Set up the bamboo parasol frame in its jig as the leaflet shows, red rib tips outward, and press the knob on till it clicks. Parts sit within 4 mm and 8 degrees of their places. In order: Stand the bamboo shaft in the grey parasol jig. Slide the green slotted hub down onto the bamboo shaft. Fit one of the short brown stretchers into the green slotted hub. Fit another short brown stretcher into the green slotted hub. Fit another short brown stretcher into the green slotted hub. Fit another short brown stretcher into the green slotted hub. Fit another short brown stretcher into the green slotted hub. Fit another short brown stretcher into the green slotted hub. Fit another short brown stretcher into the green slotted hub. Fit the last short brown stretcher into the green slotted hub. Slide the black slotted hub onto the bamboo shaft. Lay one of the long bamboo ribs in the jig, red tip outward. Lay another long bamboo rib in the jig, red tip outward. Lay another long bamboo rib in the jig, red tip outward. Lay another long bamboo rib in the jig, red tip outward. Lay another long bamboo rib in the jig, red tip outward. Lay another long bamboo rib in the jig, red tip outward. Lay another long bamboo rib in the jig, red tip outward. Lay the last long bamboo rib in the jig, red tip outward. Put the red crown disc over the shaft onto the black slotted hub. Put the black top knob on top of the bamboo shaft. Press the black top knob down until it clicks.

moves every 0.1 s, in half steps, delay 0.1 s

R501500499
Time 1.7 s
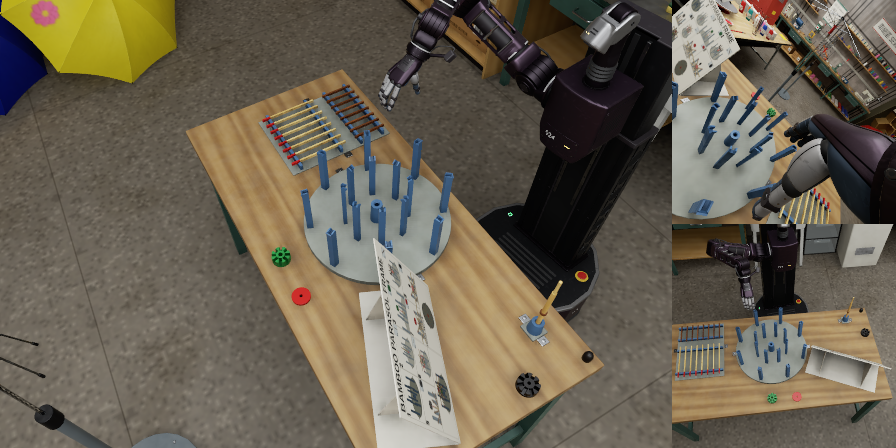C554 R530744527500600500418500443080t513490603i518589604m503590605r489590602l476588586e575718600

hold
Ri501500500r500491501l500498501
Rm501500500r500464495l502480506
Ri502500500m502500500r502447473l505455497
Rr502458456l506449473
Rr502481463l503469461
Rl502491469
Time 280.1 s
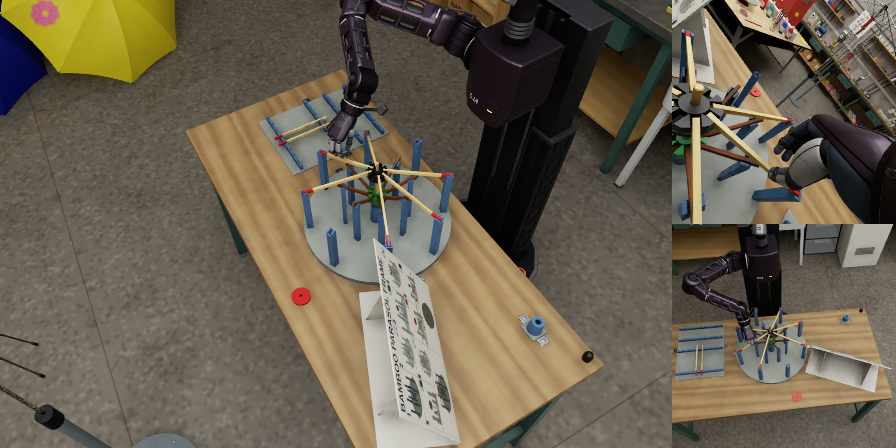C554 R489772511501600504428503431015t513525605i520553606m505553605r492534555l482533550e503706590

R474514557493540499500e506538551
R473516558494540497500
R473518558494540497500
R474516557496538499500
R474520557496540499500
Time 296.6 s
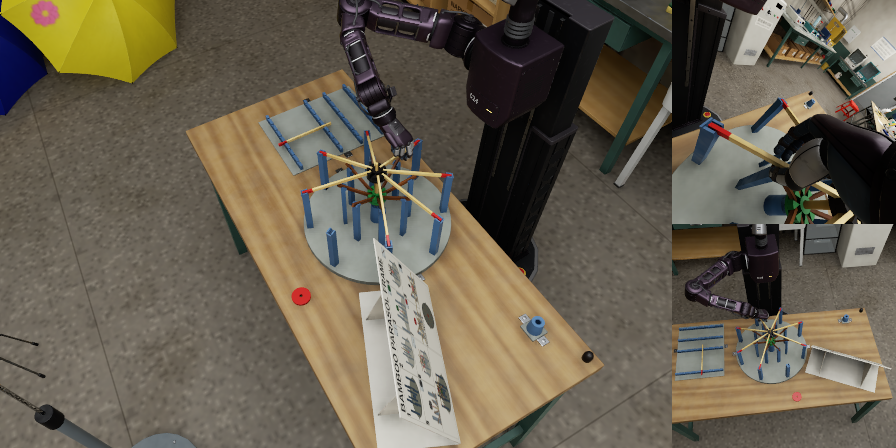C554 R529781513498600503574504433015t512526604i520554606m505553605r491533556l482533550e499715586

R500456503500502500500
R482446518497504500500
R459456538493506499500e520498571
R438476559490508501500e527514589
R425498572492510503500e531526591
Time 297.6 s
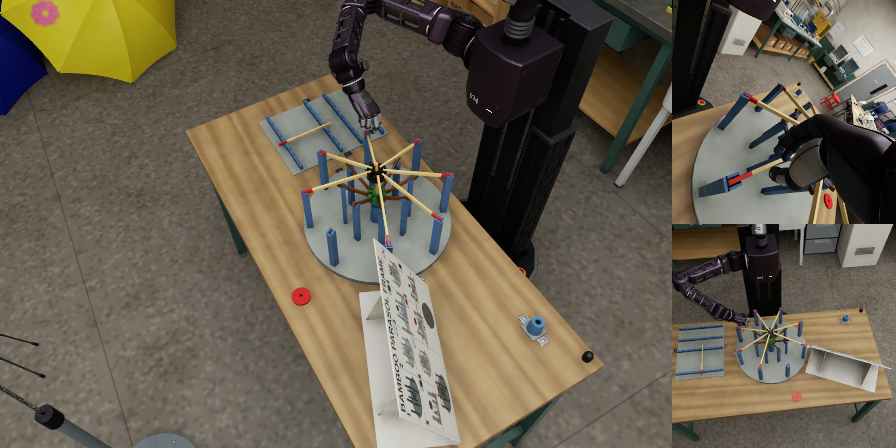C554 R505774534494600494566499425015t512526604i520554606m505553605r491533556l482533550e510721614

R422540572497510508500
R426550568497510508500
R429556565497510508500
R432562565496510507500
R433564563497510508500
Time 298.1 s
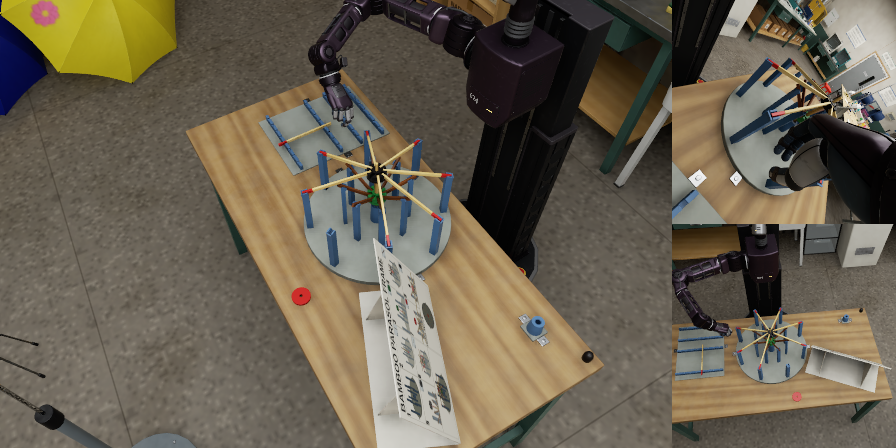C554 R486785552488599490560500420015t512526604i520554606m505553605r491533556l482533550e516728623

R433566563497510508500
R433562561497510508500e489510489
R433562561497508508500e483510480
R435562559497508508500
R440556554497508508500
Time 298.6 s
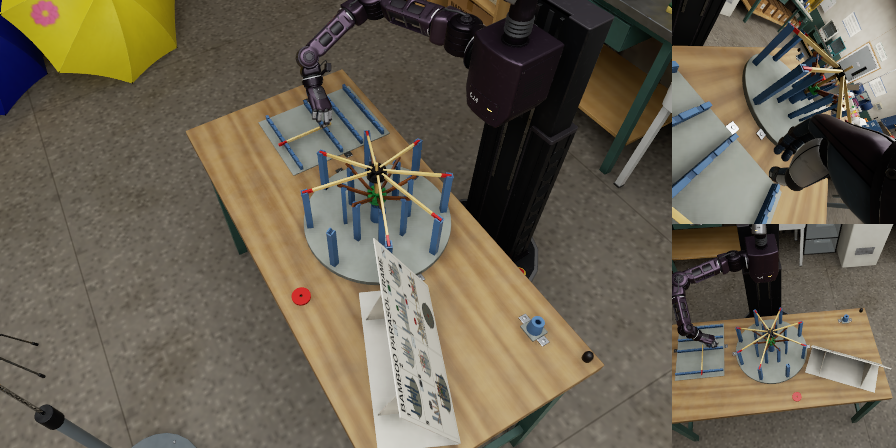C554 R468801568481597488553500415015t512526604i520554606m505553605r491533556l482533550e515731621

R449550548497508506500
R462542535499506504500
R474538525499504504500e489536477
R484528513e497532486
R494518506e497526492
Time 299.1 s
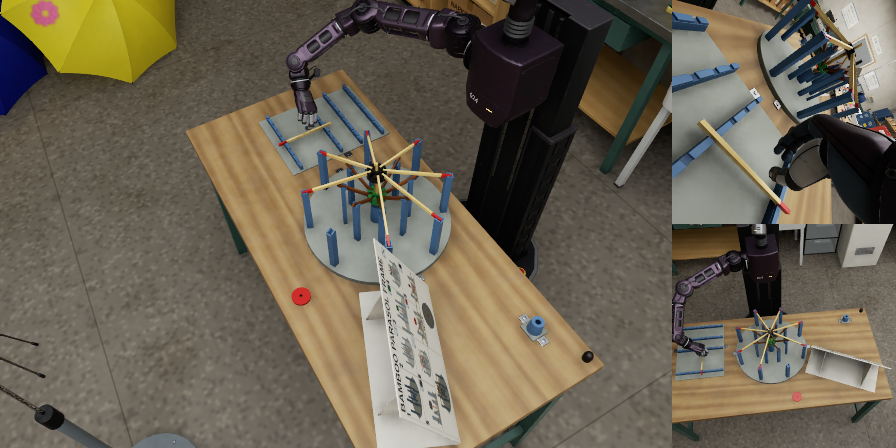C554 R456813579477596486549500413015t512526604i520554606m505553605r491533556l482533550e510739614

R500508500e503512497
Re503508500
hold
hold
hold
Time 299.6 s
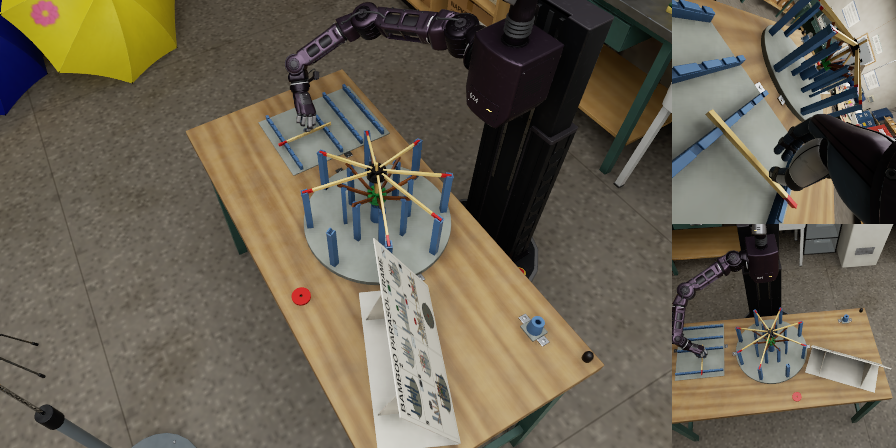C554 R455816580476596487548500412015t512526604i520554606m505553605r491533556l482533550e510743614

R500516500
R499530501500502500500e497530486
R499538501e497538483
R500532503e500534486
R500524500
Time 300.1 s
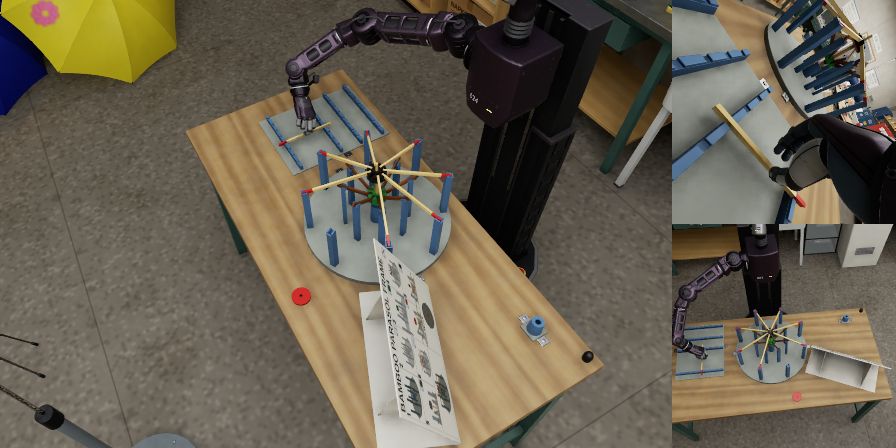C554 R455821580476596487548500412015t512526604i520554606m505553605r491533556l482533550e510747611

R501514499
hold
hold
R503498500
Rt500504500i500494500m500495500
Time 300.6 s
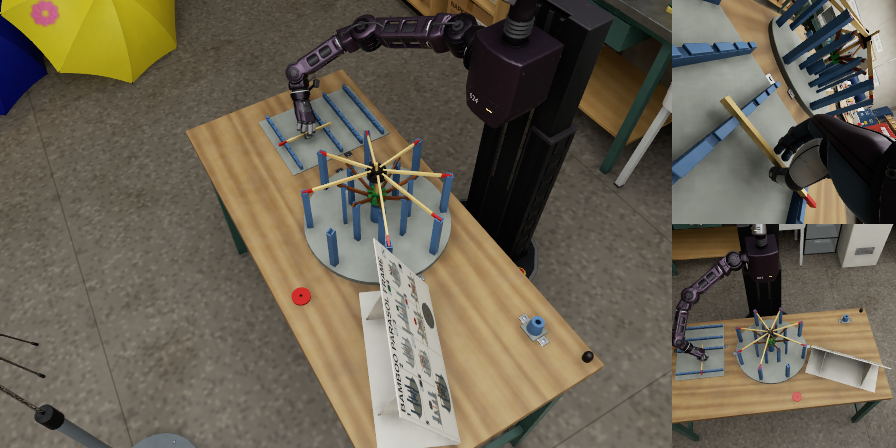C554 R455824580476596487548500412015t512526604i520554606m505553605r491533556l482533550e509750609

hold
Rt500504500i500493499m500495500
Rt500504500i500493499m500494500
Rt500504500i500494500m500495500
Rt500501500i499499500m500498500
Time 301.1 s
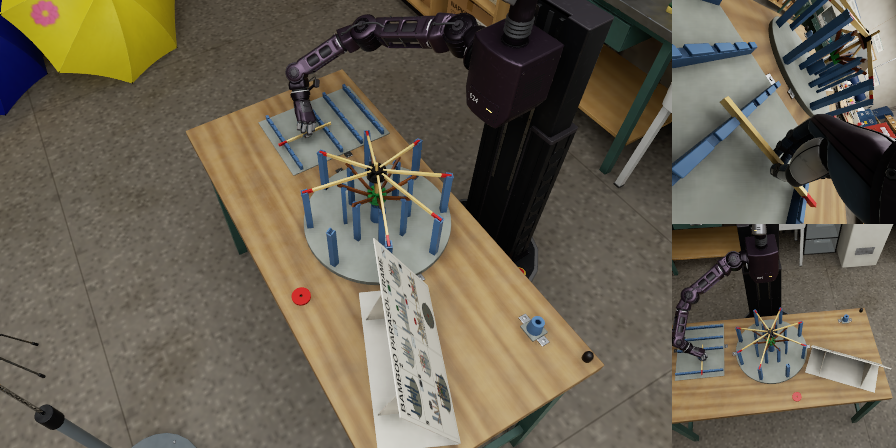C554 R455824581476596487548500412003t512530605i521546606m506546606r491533556l482533550e509750610

Rt501505498i498498498m500499498r500500499l500500499
Rr500500498l500500498
R501500499t501508498i499495498m500496499r500500497
Ri500495499l500500498
hold
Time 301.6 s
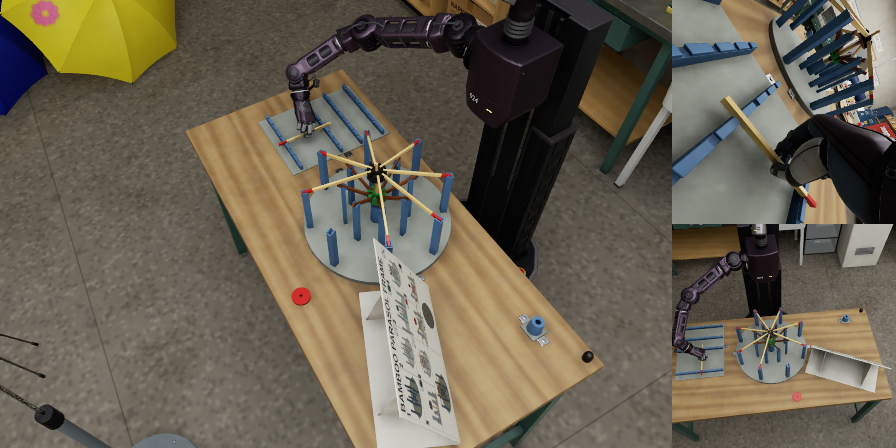C554 R455824581476596487548500412002t513531604i520545606m506546606r491533553l482533548e509750610

hold
Rm499496498r500501499l500501499
hold
hold
R501474499
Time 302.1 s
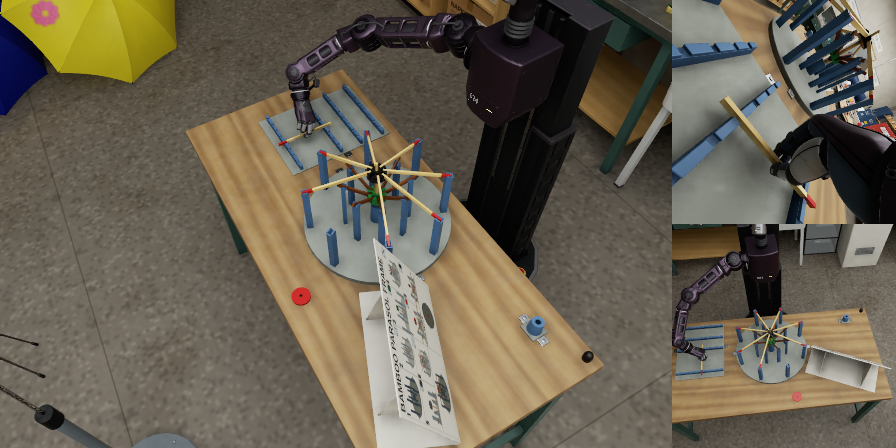C554 R455824581476596487548500412002t513530605i521545606m506545606r492534552l482534547e509750609

R504448493
R513428468501496499500
R524422439503494497500
R530420417504492496500
R533422408503492494500
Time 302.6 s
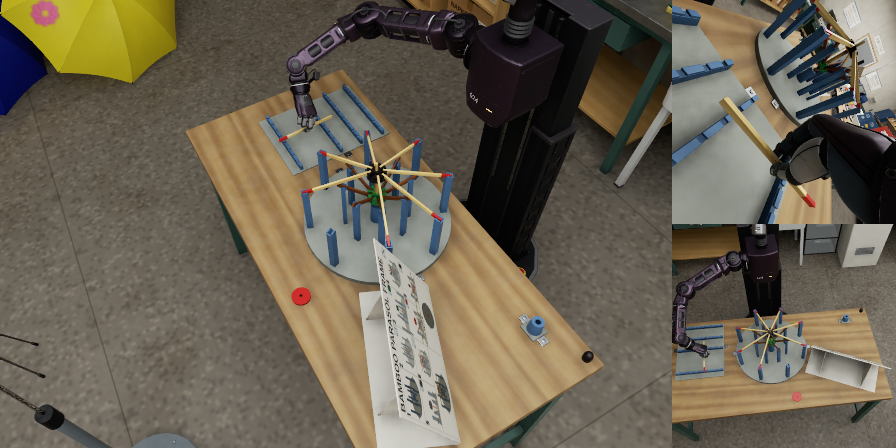C554 R457810573477597488550501413002t512530605i521544606m505545606r492534552l482534547e511743615

R533426405504490493500e489470489
R534424404504490493500e483472480
R536424405503490494500e482476476
R536424405501490493500e479480467
R533426405503490494500e475474460
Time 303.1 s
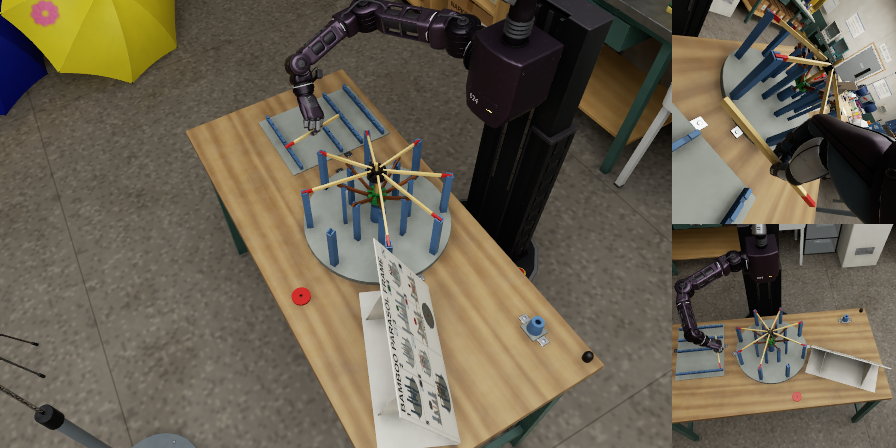C554 R466792550483598489557501418002t512530605i521544606m505545606r492534552l482534547e509736613

R534428401503490494500
R536436400504490493500
R538442397504490493500
R541456391504488493500
R541464388504488493500
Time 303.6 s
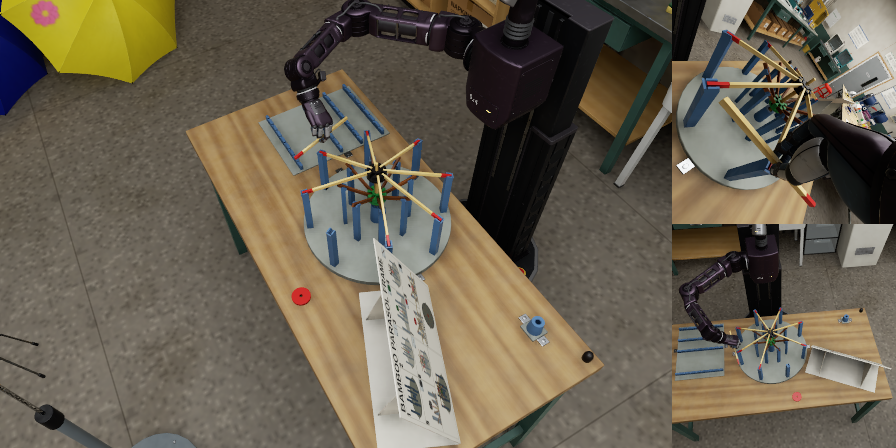C554 R474776525489599492564501423002t512530605i521544606m505545606r492534552l482534547e502730600

R540470384504488493500e479480405
R541474386504490496500
R543476384504488496500
R544478383506488494500
R543478384506488494500e507490380
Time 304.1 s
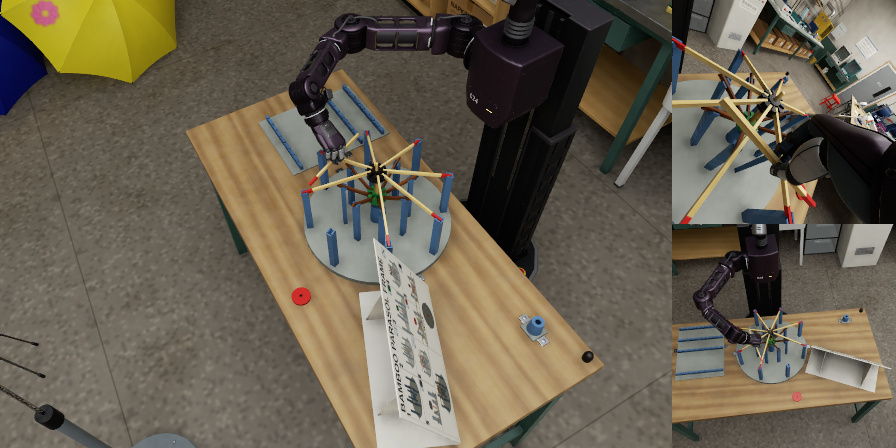C554 R484769497495600496571500430002t512530605i521544606m505545606r492534552l482534547e497726575

R543482387504490496500e516480377
R538488397504490496500e527482386
R534498410503492497500e531492395
R526520441
R516538473501500501500
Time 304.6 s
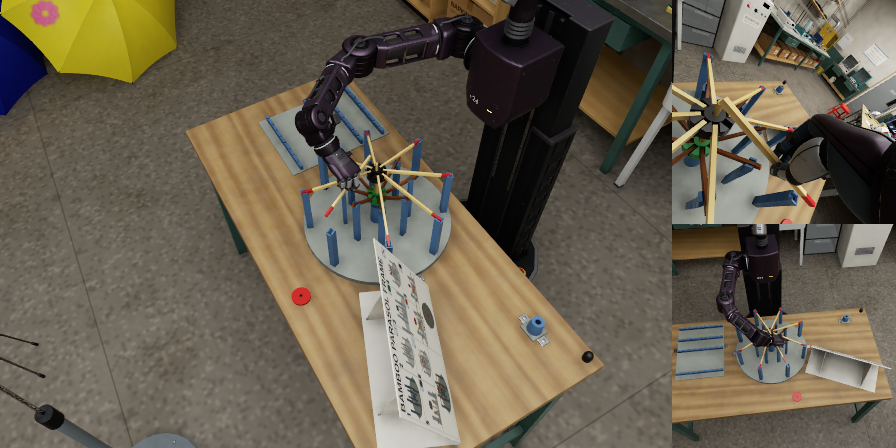C554 R493767471500600500577500436002t512530605i521544606m505545606r492534552l482534547e501723545

R507538496
R506526500
R504512499
R504504499m500497499r500501499
R503500500
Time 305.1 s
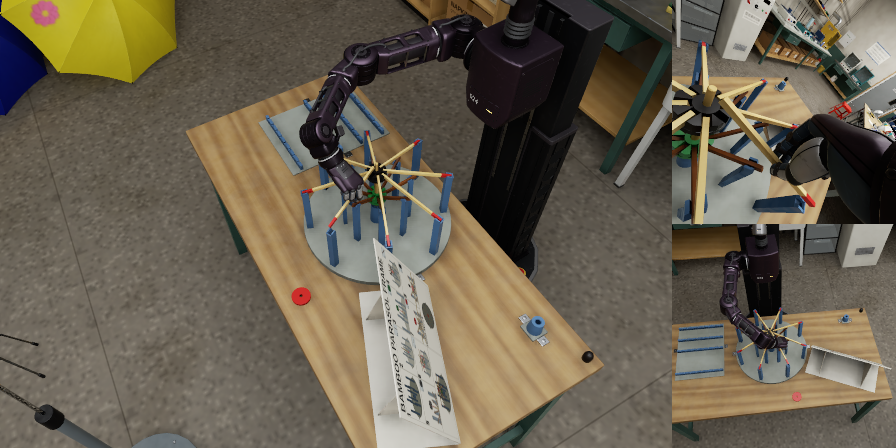C554 R494774470499600500577501436002t512530605i521544606m505545606r492534552l482534547e502727542

hold
hold
hold
R503504497499500501500
R503510497497502503500
R501510499
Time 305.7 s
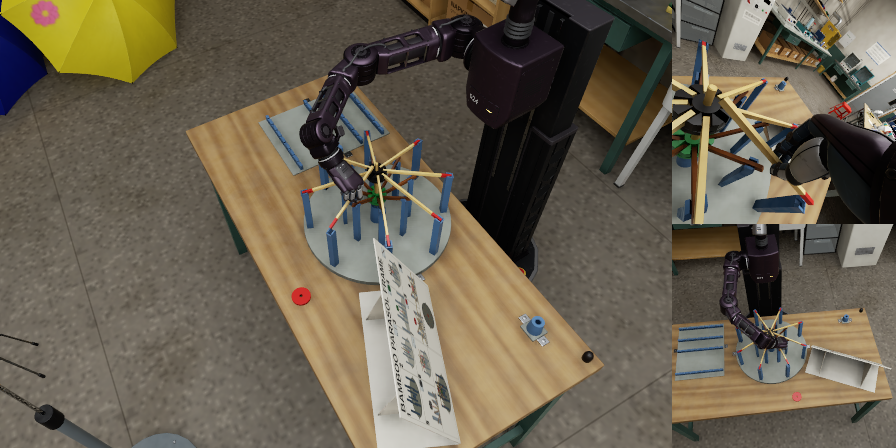C554 R494774470499600500577501436002t512530605i521544606m506545606r492535551l482534547e502727542

R500506500
R503504500
R504502499
hold
hold
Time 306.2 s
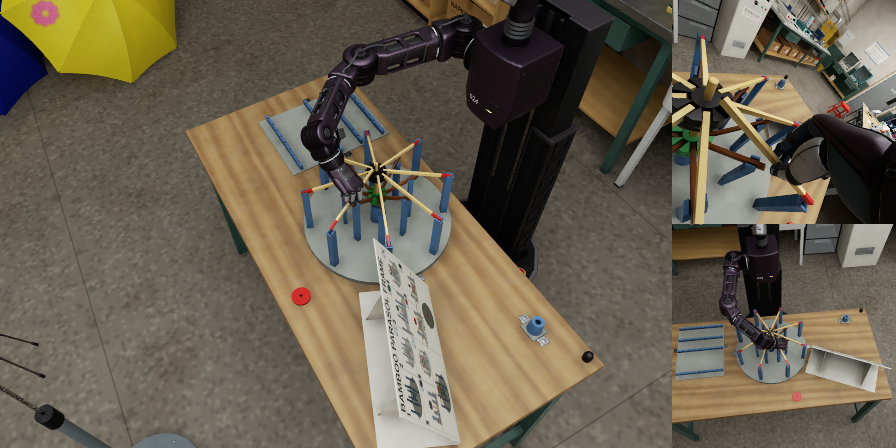C554 R494776470498600499576501435002t512530605i521544606m506545606r492535551l482534547e502728543

hold
R503502500499502501500
R503504500497502503500
R504508501
R504510499
R504512499
R501508499
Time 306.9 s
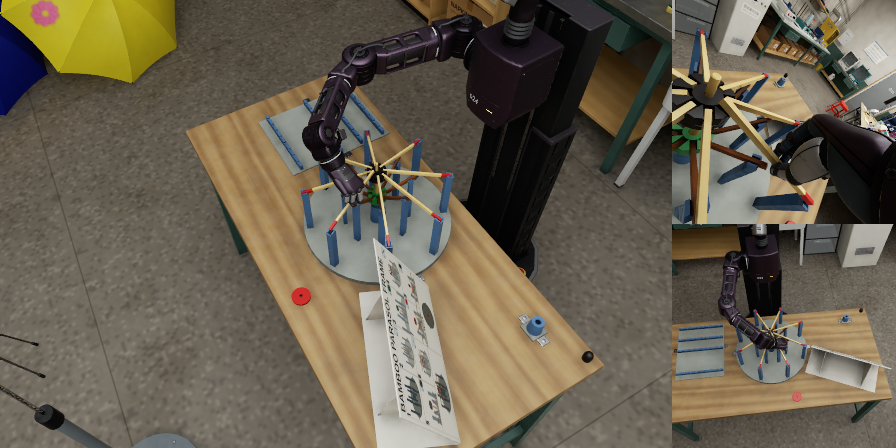C554 R494778470497600498576501435002t512530605i521544606m506545606r492535551l482534547e501729544

R503508500
R503508500
R503506500
hold
R503500500
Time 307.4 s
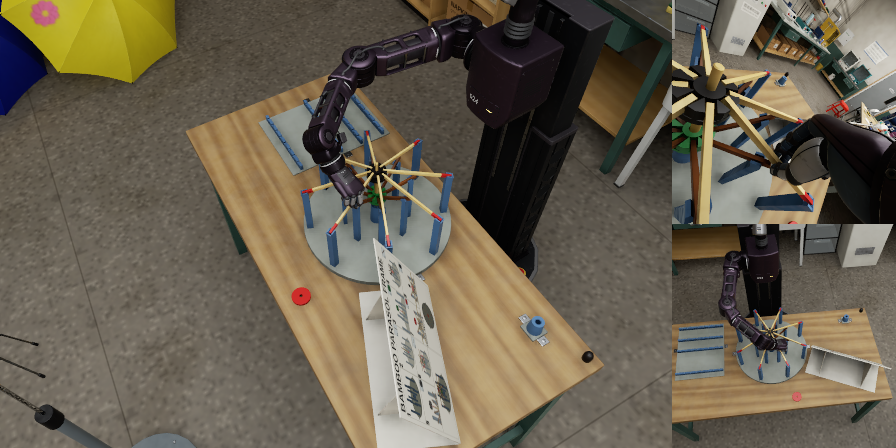C554 R494780470497600498576501435002t512530605i521544606m506545606r492535551l482534547e502730544

hold
hold
hold
R503502500
Rt501505499i499497499
Rt500502500i500499500m500499500
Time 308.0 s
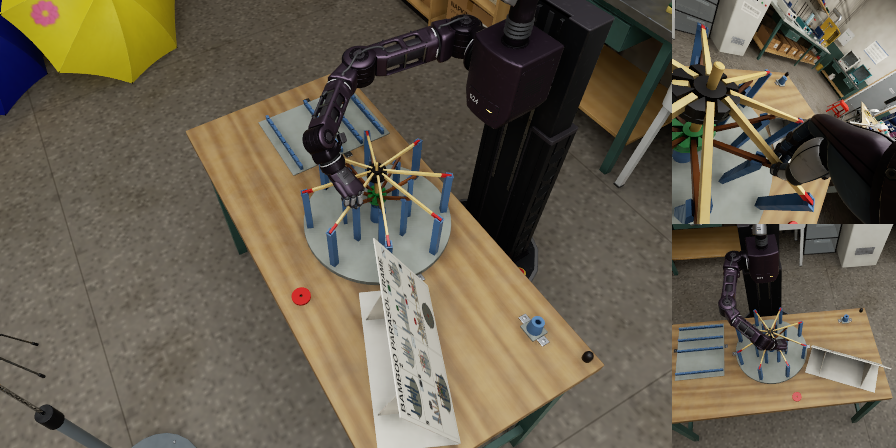C554 R494780470497600498576501435002t512530605i521544606m506545606r492535551l482534547e501730544

Rt500499500i500501500m500501500
Rt500497500i500503500m500503500
Rt500495500i500505500m500505500
Rt500494499i499509499m500508499r500500502l500500501
Rt500498499i499507499m500506499l500499502
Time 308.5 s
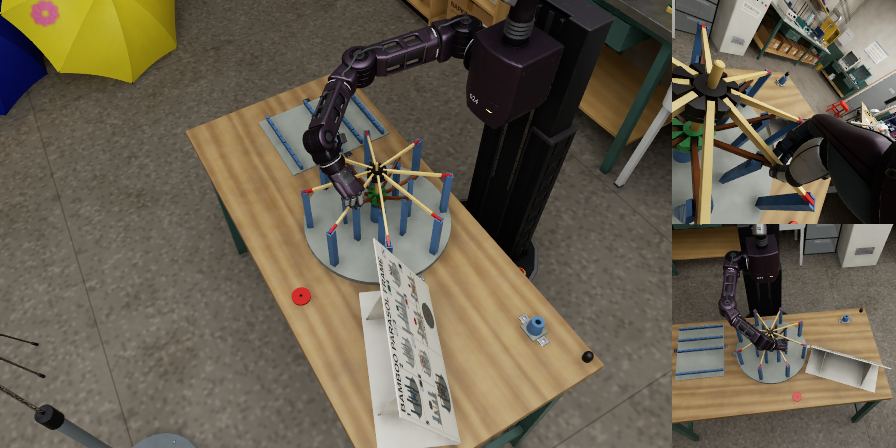C554 R494781470497600498576501435008t512527605i521547606m506548607r492535551l482534547e501730544

Ri499504499m499503499l501499502
Rt500501500i500501500r500500502l501499502
Rm500499500
Rt500501500i500499500l500500501
Rr500499501
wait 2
R503482500
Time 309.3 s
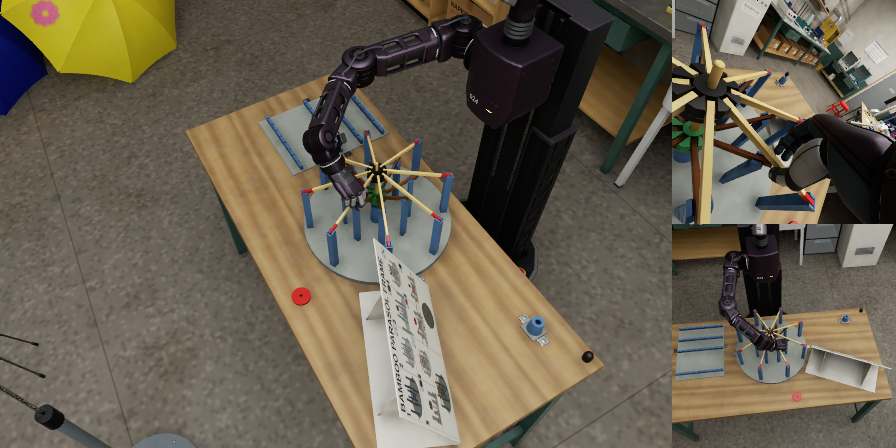C554 R494781470497600498576501435015t512525604i520553605m506553605r492534555l482533550e501730544

R503460500
R501438499e501462499
R503428497e504456499
R504428499
R504434499
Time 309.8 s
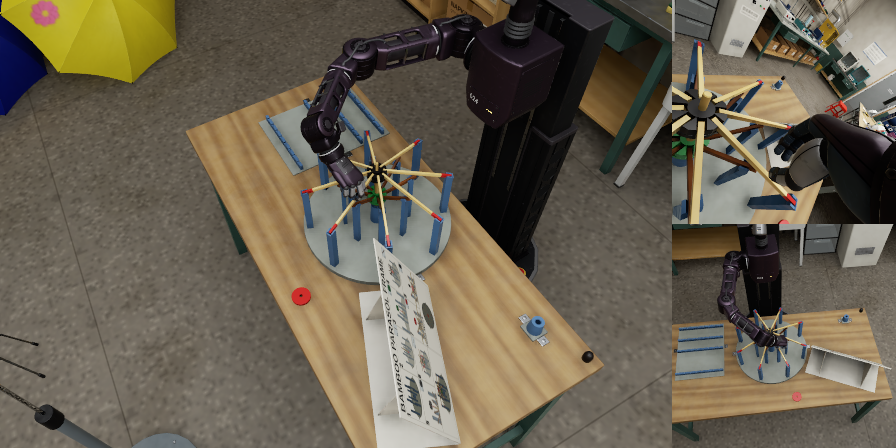C554 R494769470497600498576501435015t512525604i520553605m506553605r492534555l482533550e502724544

R503446500
R503458500
R503470500
R503480500
hold
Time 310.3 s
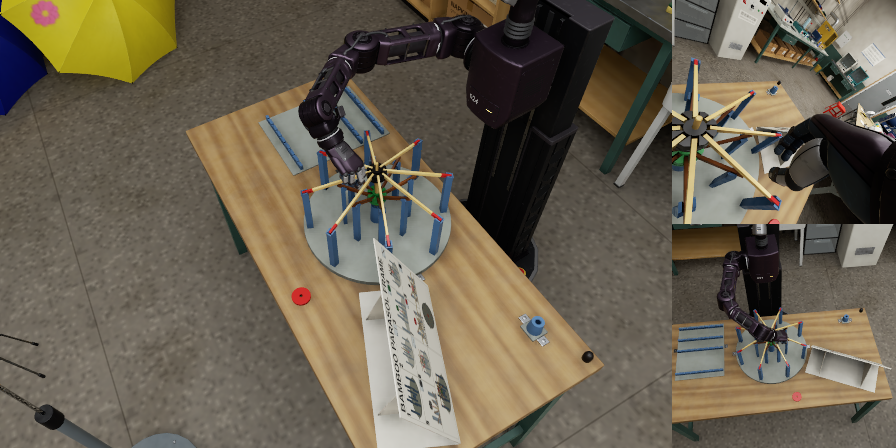C554 R494758470497600498576501435015t512525604i520553605m506553605r492534555l482533550e503718544

hold
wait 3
B503501502
R503498497 B513505507
B527510515
B541515523
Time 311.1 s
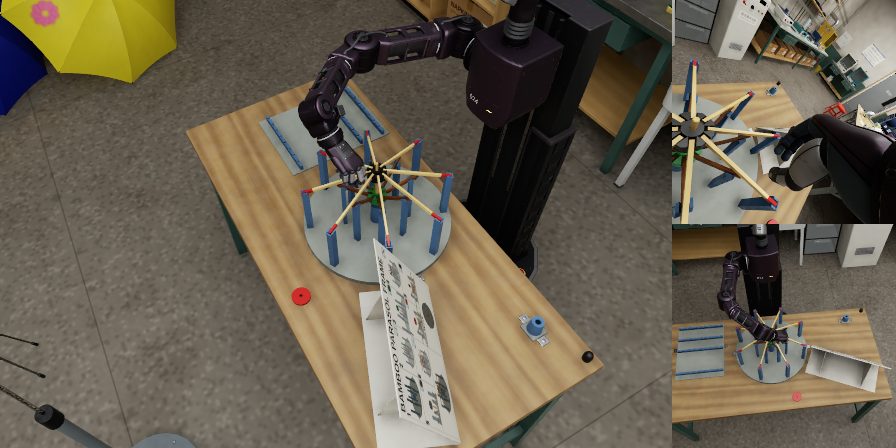C554 R494756468497600497576501435015t512525604i520553605m506553605r492534555l482533550e502718541

B550519528
B556521531
B556522532
B552520530
B545517526
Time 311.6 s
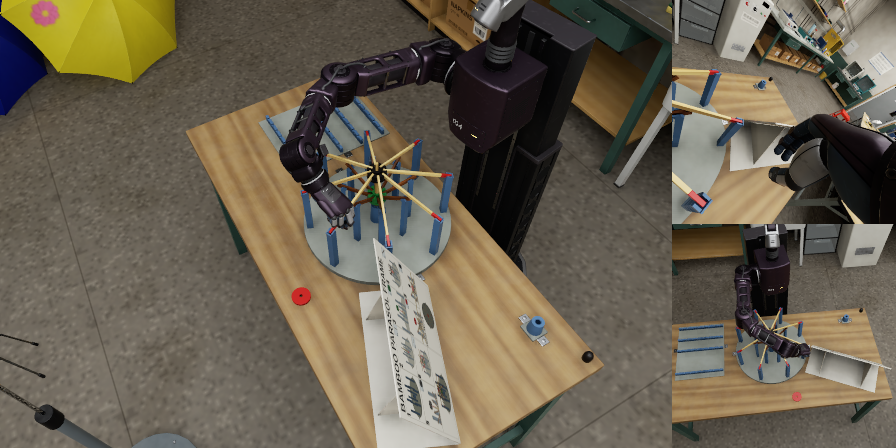C554 R486757434497600497582501443015t512525604i520553605m506553605r492534555l482533550e487718509

R506496506 B534512519
B520507512
hold
hold
hold
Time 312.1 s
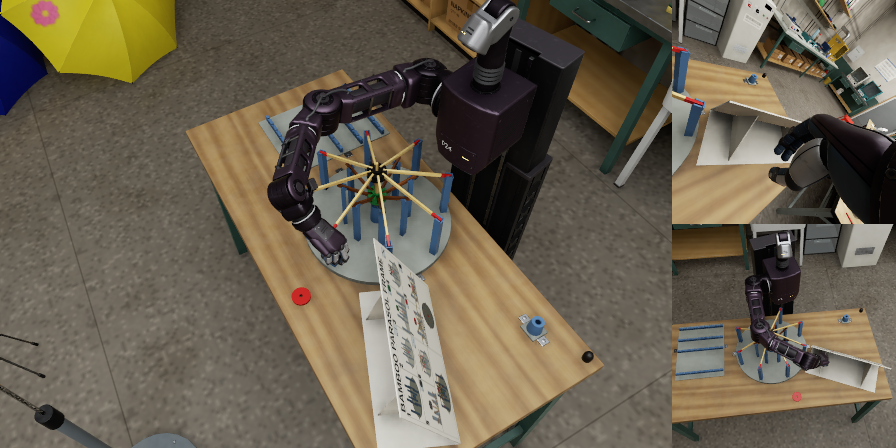C554 R483757414498600498585501448015t512525604i520553605m506553605r492534555l482533550e479717489

hold
hold
hold
hold
hold
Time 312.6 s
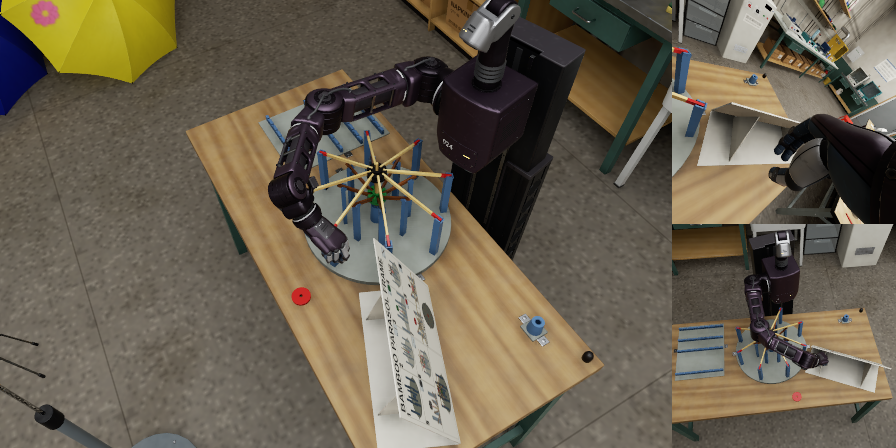C554 R483757415498600497585501448015t512525604i520553605m506553605r492534555l482533550e480718489

hold
hold
R493520504500508500500t500495500i500505500m500505500
R482542510500516500500t500483500i500517500m500517500
R469568517501524499500t500473500i500527500m500527500
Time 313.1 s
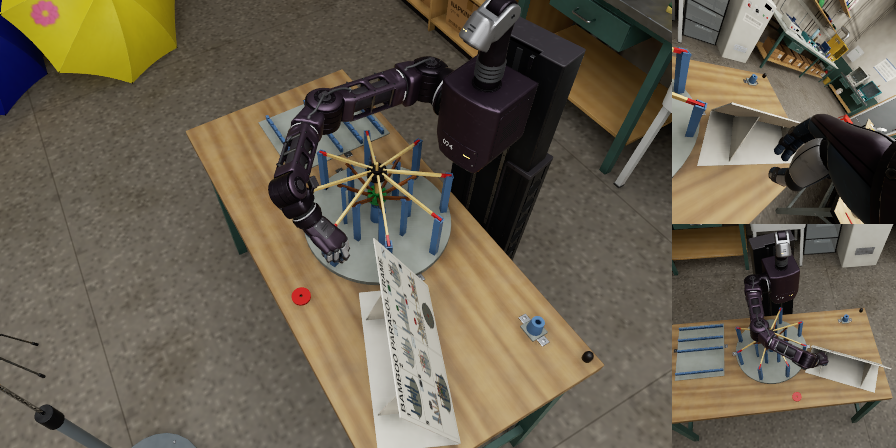C554 R483758415497600497585501447017t512525604i520554605m506554605r492534555l482533550e479718490

R460580520501530499500
R455594523501534499500e477542537
R455598523500536500500e480542540
R455600523500536500500e486546537
R453600524501538499500e489550531
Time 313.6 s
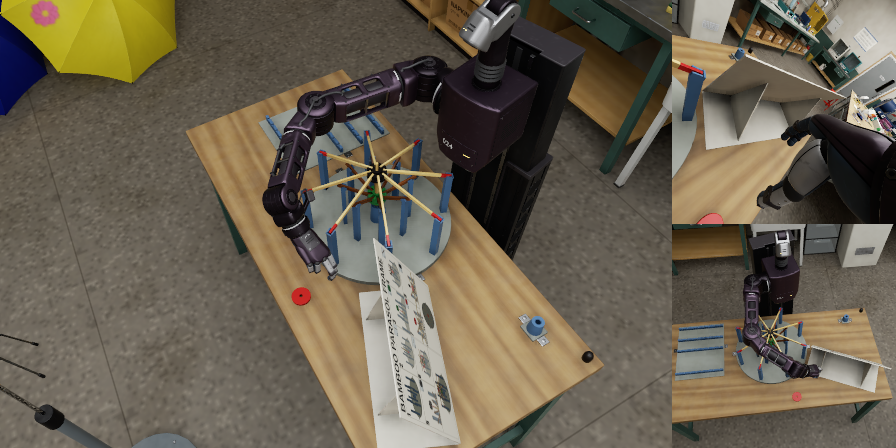C554 R473778420498600499568500427070t512498604i520581605m506581605r492534555l482533550e474728498

R452600525501538499500e493548530
R453596524500536500500e496548521
R459588521500532500500e500546514
R465576518500528500500e501542507
R473564513500522500500e504536501
